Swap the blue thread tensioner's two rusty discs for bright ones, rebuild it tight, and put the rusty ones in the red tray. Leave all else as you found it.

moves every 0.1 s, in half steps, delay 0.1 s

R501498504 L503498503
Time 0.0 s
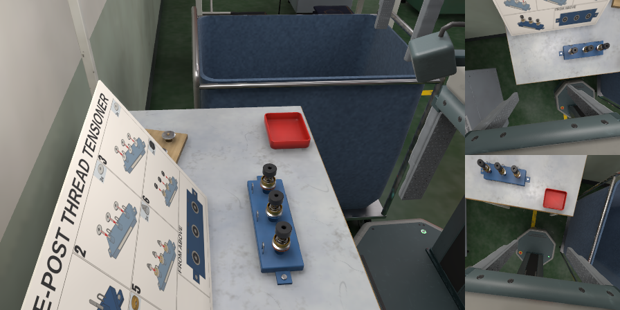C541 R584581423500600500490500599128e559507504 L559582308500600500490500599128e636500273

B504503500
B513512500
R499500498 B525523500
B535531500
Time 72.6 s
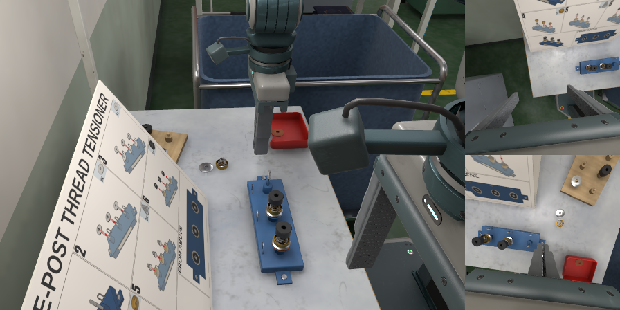C541 R520621391500600499491501600004e527532472 L538582285500600500490500599128e615500250

R487590563502500499500
R493584535
R498570516
R500550506
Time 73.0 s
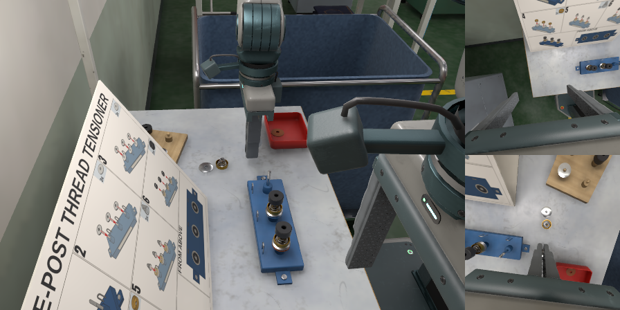C541 R517634401500600500491500600004e527539481 L538582285500600500490500599128e615500250

R501536504
hold
hold
R503502501
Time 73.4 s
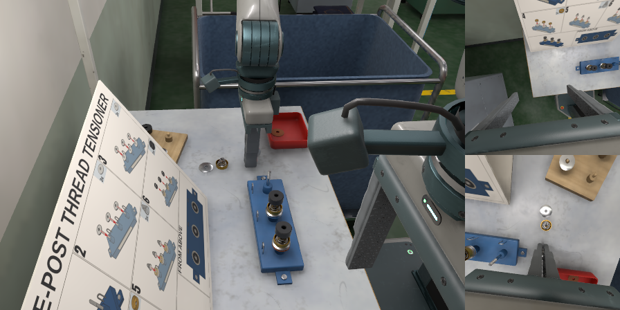C541 R517640401500600500491500600004e526544481 L538582285500600500490500599128e615500250

hold
hold
hold
R501498502498500501510
hold
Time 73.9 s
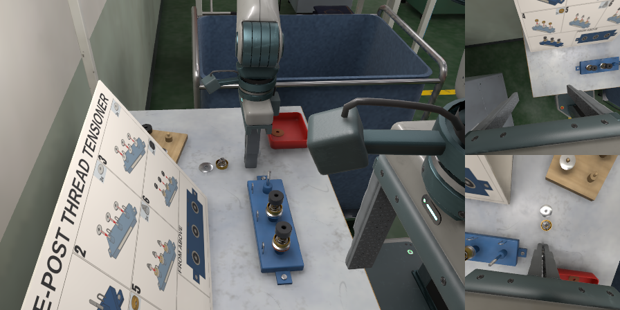C541 R517640401500600500491500600004e526544481 L538582285500600500490500599128e615500250

hold
R503498503500500500500
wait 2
R501496502
R501492504
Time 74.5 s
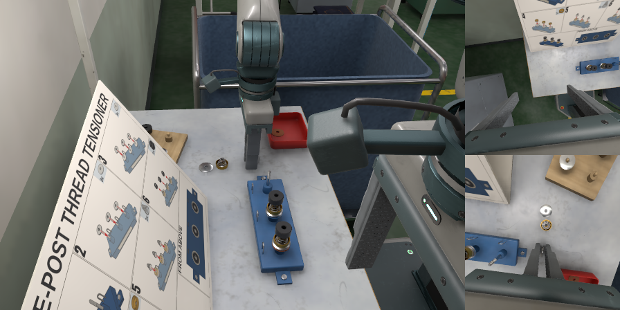C541 R517640401500600500491500600014e526544481 L538582285500600500490500599128e615500250

R500486504
R500482506
R501482508
R501482513
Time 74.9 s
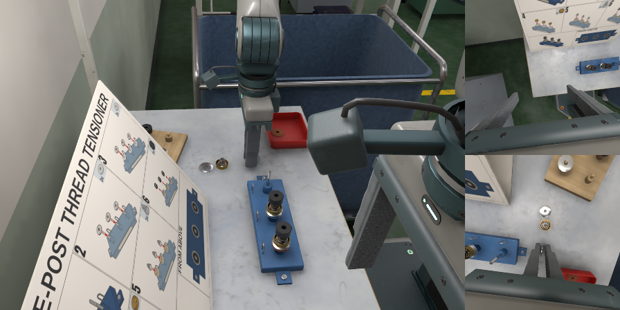C541 R517638401500600500491500600014e527543481 L538582285500600500490500599128e615500250

R500486515
R498490518
R498494518
R500496517
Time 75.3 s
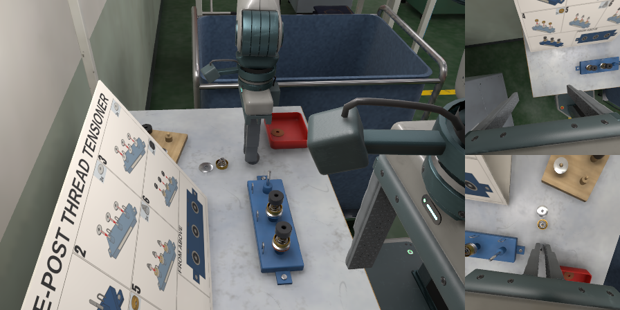C541 R517636403500600500491500600014e527542484 L538582285500600500490500599128e615500250

R500498517
R500498515
R501498513
hold
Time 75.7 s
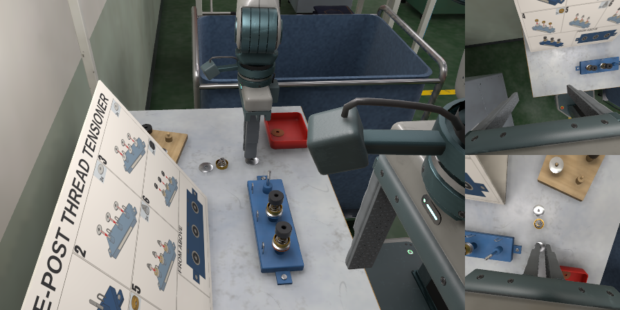C541 R517636406500600500491500600014e528542486 L538582285500600500490500599128e615500250

hold
hold
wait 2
R503500501500500500525
R504504499
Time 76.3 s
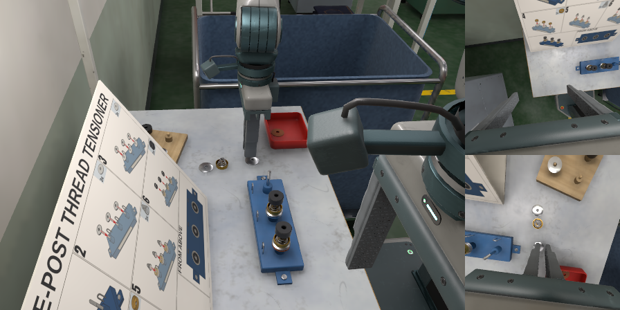C541 R517636406500600500491500600014e528542487 L538582285500600500490500599128e615500250

R507506495
R508508493
R510508492
R508508493
